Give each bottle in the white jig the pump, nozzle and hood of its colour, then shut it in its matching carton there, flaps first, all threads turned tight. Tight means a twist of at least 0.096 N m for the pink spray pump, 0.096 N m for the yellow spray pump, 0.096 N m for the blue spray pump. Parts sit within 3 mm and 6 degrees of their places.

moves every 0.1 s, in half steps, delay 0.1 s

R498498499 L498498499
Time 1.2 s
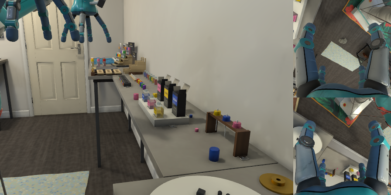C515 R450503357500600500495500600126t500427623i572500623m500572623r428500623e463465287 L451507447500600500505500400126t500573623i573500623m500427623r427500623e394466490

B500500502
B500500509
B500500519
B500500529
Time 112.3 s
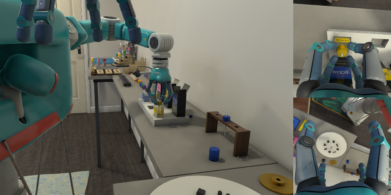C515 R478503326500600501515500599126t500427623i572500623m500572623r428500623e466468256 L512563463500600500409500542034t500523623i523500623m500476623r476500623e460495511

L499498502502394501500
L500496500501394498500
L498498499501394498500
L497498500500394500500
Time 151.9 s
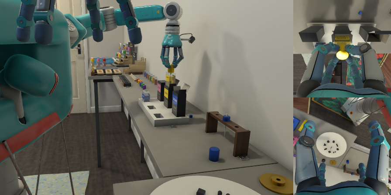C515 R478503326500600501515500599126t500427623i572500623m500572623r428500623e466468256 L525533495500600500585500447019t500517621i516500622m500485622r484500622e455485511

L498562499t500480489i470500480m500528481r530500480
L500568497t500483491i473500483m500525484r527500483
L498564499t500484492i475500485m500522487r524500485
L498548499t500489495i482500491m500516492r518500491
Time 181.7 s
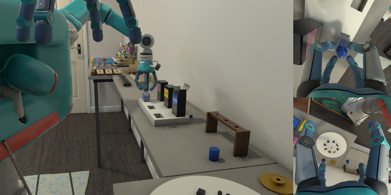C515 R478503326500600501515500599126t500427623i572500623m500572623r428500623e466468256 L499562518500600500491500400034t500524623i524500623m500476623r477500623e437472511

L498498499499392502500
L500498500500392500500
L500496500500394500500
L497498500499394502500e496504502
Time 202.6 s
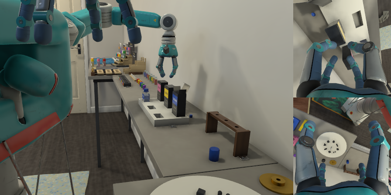C515 R478503326500600501515499599126t500427623i572500623m500572623r428500623e466468256 L524543499500600500419500441036t500525623i524500623m500476624r476500623e451481511

L584484435500466500500e591528467
L583496437500466500500e591532460
L575518441500468500500
L560550455501476498500
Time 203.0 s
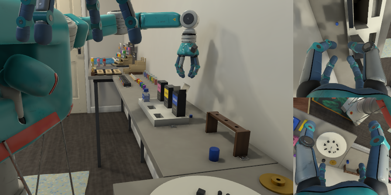C515 R478503325500600501515499599126t500427623i572500623m500572623r428500623e466468256 L543542485499600499437499422036t500525623i524500623m500476624r476500623e471489505

L539580469501484498500
L519598484
L505600496500496500500
L500582500
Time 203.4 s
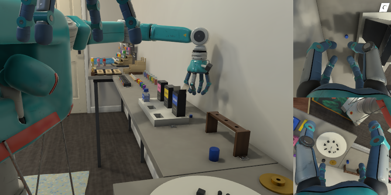C515 R478503325500600501515500599126t500427623i572500623m500572623r428500623e466468256 L550560480500600500445500416036t500525623i525500623m500476624r476500623e481497499

L499558502
L497530500
hold
hold
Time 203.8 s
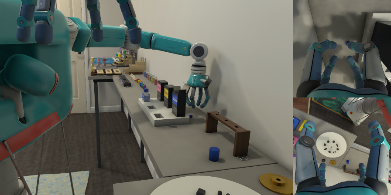C515 R478503326500600501515500599126t500427623i572500623m500572623r428500623e466468256 L550571480499600500446499416036t500525623i525500623m500476624r476500623e482503498

hold
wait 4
L493512503
L488528503501500498500i499500500m500502499r501500500
L484536501t500499500m500501499
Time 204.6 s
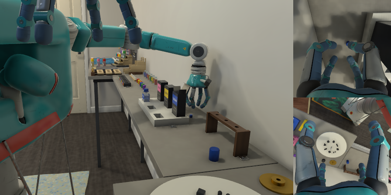C515 R478503325500600501515499599126t500427623i572500623m500572623r428500623e466468256 L550572480500600500445500416036t500525623i525500623m500476624r476500623e482504498

L486532499
L484528498
L487522498
L490512500
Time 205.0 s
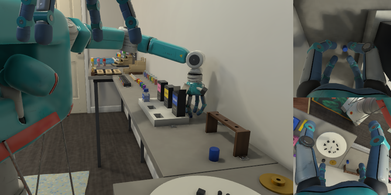C515 R478503326500600501515500599126t500427623i572500623m500572623r428500623e466468256 L547580480500600500445500416034t500524623i524500623m500477623r476500623e480506499

L497502500
hold
Lt500496500i496500500m500503500r504500500
Li495500500m500504500r505500500
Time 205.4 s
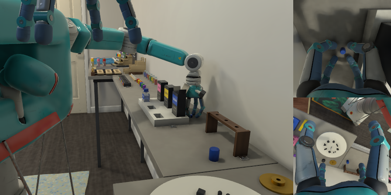C515 R478503326500600501515499599126t500427623i572500623m500572623r428500623e466468256 L546582480500600500445500416034t500524623i524500623m500477623r477500623e480507500

Lt500496500i495500500r505500500
Lt500496500i495500500m500504500r505500500
Lt500496500i495500500m500504500r505500500
Lt500496500i495500500m500504500r505500500
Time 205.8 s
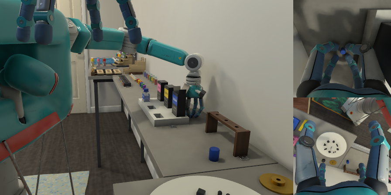C515 R478503326500600501515500599126t500427623i572500623m500572623r428500623e466468256 L546581480500600500445500416024t500518623i518500623m500481623r482500623e480507500

Lt500496500i495500500m500504500r505500500
Lt500496501i494500500m500504501r506500500
Lt500496501i494500500m500504501r506500500
Lt500495500i494500500m500505500r506500500
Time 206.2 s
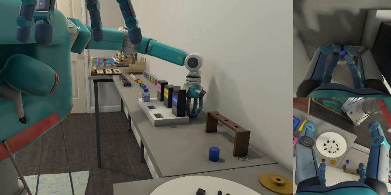C515 R478503326500600501515500599126t500427623i572500623m500572623r428500623e466468256 L546581480500600500445500416015t500513624i512500624m500485623r488500624e480507500

Lt500497499i499500499m500506499r501500499
Lt500499499m500506499
Lt500496498i493500497m500504498r507500497
Lt500491496i486500494m500509495r514500494
Lt500487493i481500490m500514491r519500490
Lt500486493i480500489m500516490r520500489
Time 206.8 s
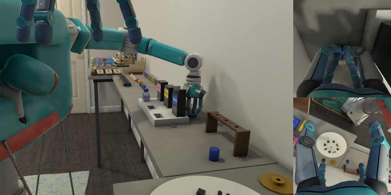C515 R478503326500600501515500599126t500427623i572500623m500572623r428500623e466468256 L546581480500600500445500416009t500511624i511500624m500489623r489500624e480507500

Lt500487493
hold
hold
L509480501
L518460503
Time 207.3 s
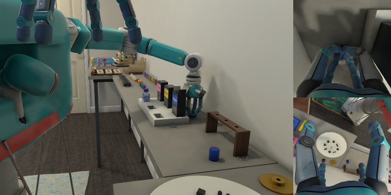C515 R478503326500600501515500599126t500427623i572500623m500572623r428500623e466468256 L546581480500600500445500416007t500511624i510500624m500490623r490500624e480507500

L522436504500496500500
L516420505500490500500
L509404504500478500500
L498398503500468500500
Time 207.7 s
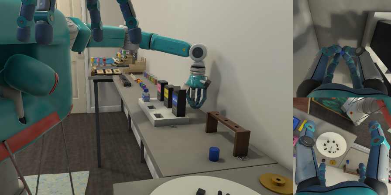C515 R478503326500600501515500599126t500427623i572500623m500572623r428500623e466468256 L550570481500600500448500414007t500511624i510500624m500490623r490500624e481503498

L483404510500464500500
L466418523500462500500
L447440539500462500500
L431456551499462502500
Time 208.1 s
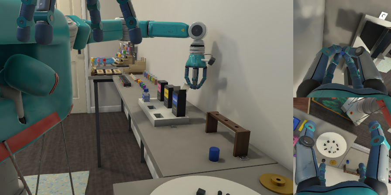C515 R478503325500600501515499599126t500427623i572500623m500572623r428500623e466468256 L548550483501600500472500404007t500511624i510500624m500490623r490500624e477494501

L419468557499462502500
L417472561500462500500
L414474561500462500500
L415472562499462502500
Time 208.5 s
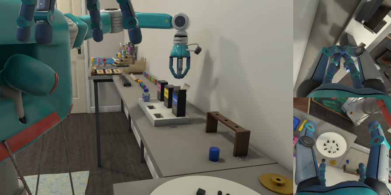C515 R478503326500600501515500599126t500427623i572500623m500572623r428500623e466468256 L532543495501600500500500400007t500511624i510500624m500490623r490500624e461486509

L415472562499462502500
L417476561500462500500
L422486557500462500500
L431498551499462502500i481501488r519501488
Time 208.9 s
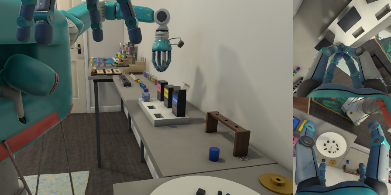C515 R478503326500600501515500599126t500427623i572500623m500572623r428500623e466468256 L514537508500600500528500404007t500511624i510500624m500490623r490500624e441475511

L445518542499462502500i481501488r519501488e455480494
L458538531500462500500i481501489r519501489
L473558520500462500500i481501489r519501489
L483566513500466500500i481501489r519501489
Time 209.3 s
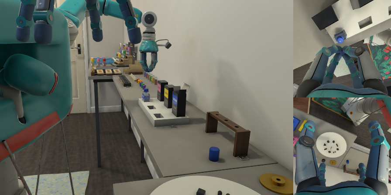C515 R478503326500600501515500599126t500427623i572500623m500572623r428500623e466467256 L501541517500600500554500416007t500511624i510500624m500490623r490500624e431469510

L494544505500480500500i481501489r519501489
Li481501489r519501489
Li481502489r519502489
Li481502489r519502489
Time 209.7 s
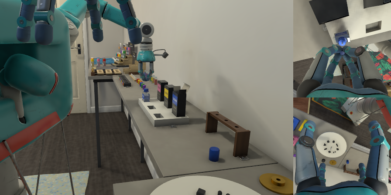C515 R478503326500600500515500599126t500427623i572500623m500572623r428500623e466468256 L499550518500600500567500426007t500511624i510500624m500490623r490500624e432470510

L500500500t500485491i478502486m500518489r522502486
L500508500t500482488i473501481m500523484r527501481
L497518500t500481488i472501481r528501481
L497522500i472502480m500524483r528502480
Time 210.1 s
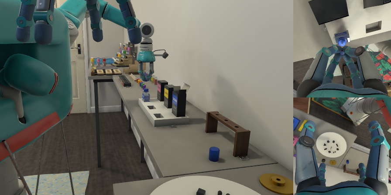C515 R478503326500600501515500599126t500427623i572500623m500572623r428500623e466468256 L499551518500600500567500425007t500510623i510500624m500490623r490500624e432470510

L498520499i472502480r528502480
L498516499i473502480r527502480
L498512499i473502480r527502480
L500510500i473502480r527502480
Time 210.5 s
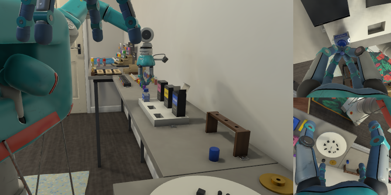C515 R478503326500600501515500599126t500427623i572500623m500572623r428500623e466468256 L499556518500600500566500425007t500510623i510500624m500490623r490500624e434471510

L500508500i473502481r527502481
L499506502i473502481r527502481
L497504500i473502481r527502481
Li473502481r527502481
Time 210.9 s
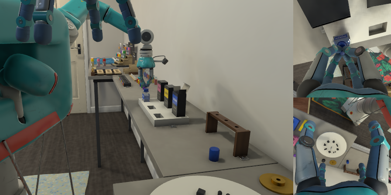C515 R478503325500600501515499599126t500427623i572500623m500572623r428500623e466467256 L499558518501600500566499425007t500510623i510500624m500490623r490500624e434471510

Li473502481r527502481
Lt500480486i470502478m500526481r530502478
L497506500t500478485i468502476m500528479r532502476
L497508500i468502475m500528478r532502475
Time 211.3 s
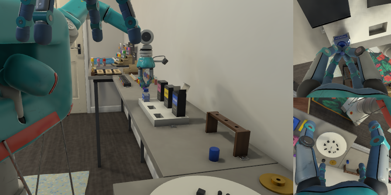C515 R478503325500600501515499599126t500427623i572500623m500572623r428500623e466468256 L499558518501600500566499425006t500510623i510500624m500490623r490500624e434471510

L497510500i468502475r532502475
L497512500i468502475r532502475
L497512500i468502475r532502475
Li468502475m500528479r532502475
L497512500i468502475r532502475
Li468502475r532502475
Li469502476m500527480r531502476
L497506500t500479486i470502477m500526481r530502477
L497498500t500480487i471502479m500525482r529502478
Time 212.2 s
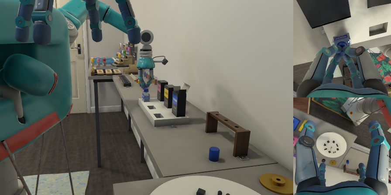C515 R478503325500600501515499599126t500427623i572500623m500572623r428500623e466468256 L499558518501600500566499425006t500510623i510500624m500491622r490500624e435471511

L497494500i471502479m500525483r529502479
L497490500t500481487i472502479m500524483r528502479
L497488500t500481488i472502480r528502480
Li472502480m500524483r528502480
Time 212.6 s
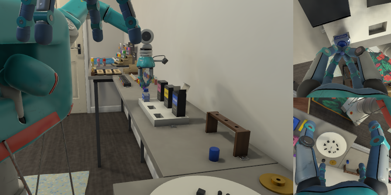C515 R478503326500600501515500599126t500427623i572500623m500572623r428500623e466468256 L499557518500600500566500425006t500510623i510500624m500490623r490500624e434471510

L499498502i472502480r528502480
L500502500i472502481m500524484r528502481
L500506500i473502481r528502481
L500506500i472502481r528502480
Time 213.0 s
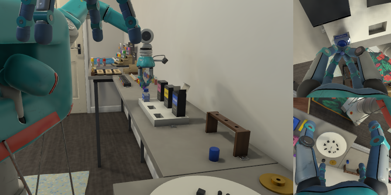C515 R478503326500600501515500599126t500427623i572500623m500572623r428500623e466467256 L499557518500600500566500425007t500510623i510500624m500490623r490500624e434471510

L499504502i472502480r528502480
Li473502480r528502480
Li473502481r528502480
Li473502481r528502480
Lt500480486i470502478m500526481r530502477
L497506500t500478485i468502476m500528479r532502475
L497508500i468502475m500528478r532502474
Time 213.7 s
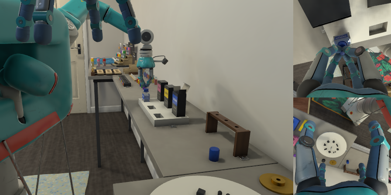C515 R478503325500600501515499599126t500427623i572500623m500572623r428500623e466468256 L499557518501600500566499425006t500510623i510500624m500490623r490500624e434471510

L498510499i468502475r532502475
L500514500i468502475r532502475
Li468502475m500528479r532502475
Li468502475r532502475
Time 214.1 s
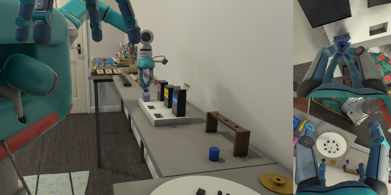C515 R478503325500600501515499599126t500427623i572500623m500572623r428500623e466467256 L499558518501600500567499425006t500510623i510500624m500490622r490500624e435471511

Li468502475r532502475
Li468502475r532502475
L497512500i469502476m500527480r531502476
L497506500t500479486i470503477m500526481r530503477
L497500500t500480487i471503479m500525482r529503478
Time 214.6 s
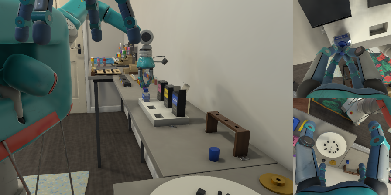C515 R478503325500600501515499599126t500427623i572500623m500572623r428500623e466468256 L499558518501600500566499425006t500510623i510500624m500490622r490500624e435471510

L498494499i471503479m500525483r529503479
L498490499t500481487i472503479m500524483r528503479
L500490500t500481488i472503480r528503480
L500492500i472503480m500524483r528503480
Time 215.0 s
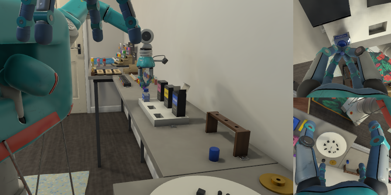C515 R478503326500600501515500599126t500427623i572500623m500572623r428500623e466468256 L499557518500600500566500425006t500510623i510500624m500490623r490500624e434471510

L500498500i472503481m500524484r528503480
L500502500i472503481r528503480
L500506500i472503480r528503480
L500506500i472503480r528503480
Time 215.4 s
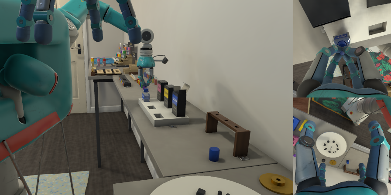C515 R478503326500600501515500599126t500427623i572500623m500572623r428500623e466467256 L499557518500600500566500425007t500510623i510500624m500490623r490500624e434471510

L499504502i472503480r527503480
Li472503480r527503480
Li472503481r527503481
Li472503481r527503481
Lt500480486i470503477m500526481r530503477
L497504500t500478485i468503475m500528479r532503475
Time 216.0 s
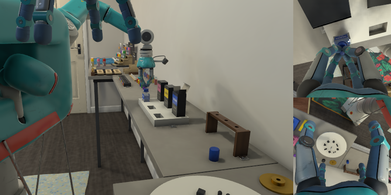C515 R478503325500600501515499599126t500427623i572500623m500572623r428500623e466468256 L499557518501600500566499425007t500510623i510500624m500490623r490500624e435471510

L497508500i468503475r532503475
L497510500i468503475r532503475
L498512499i468503475r532503475
Li468503475r532503475
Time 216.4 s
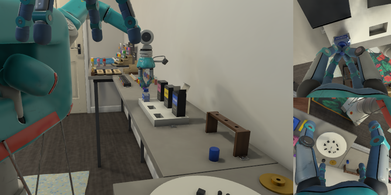C515 R478503325500600501515499599126t500427623i572500623m500572623r428500623e466467256 L499558518501600500566499425006t500510623i510500624m500490623r490500624e435471510

Li468503475r532503475
Li468503475r532503475
Li468503475r532503475
L497512500t500474481i464503468m500533472r536503468
L499514502t500466468i456501448m500541453r544501448
L499516502t500465467i456501445m500542451r544501445
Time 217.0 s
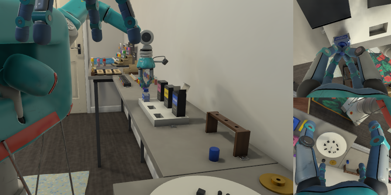C515 R478503325500600501515499599126t500427623i572500623m500572623r428500623e466468256 L499558518501600500566499425006t500510623i510500623m500491622r490500623e435471510

L499518502t500465466i456501445r544501445
L497520500i456501445r544501445
Lt500466467i456501446r544501446
Li456500445m500542450r544500445
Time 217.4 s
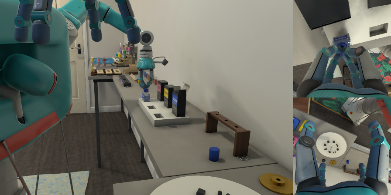C515 R478503325500600501515499599126t500427623i572500623m500572623r428500623e466468256 L499559518501600500566499425005t500509622i509500623m500491622r491500623e435472511

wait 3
L498518503
L498522503
L499526502
L499526502
